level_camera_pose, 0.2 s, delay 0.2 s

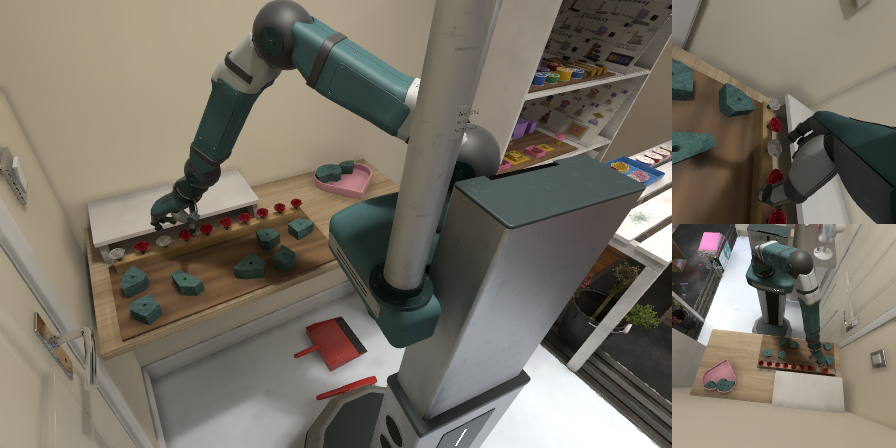R -379 621 736, 2 98 20, -100 0 8, 46, tips 15 5 124, 15 88 125, 6 43 74. Base. Camera 734, 3 61 79, 100 -6 0
R405655434502598520400500508046t500500500i500500500m500500500 B500500500

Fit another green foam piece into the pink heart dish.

R387659412499598520400501491046t500499500
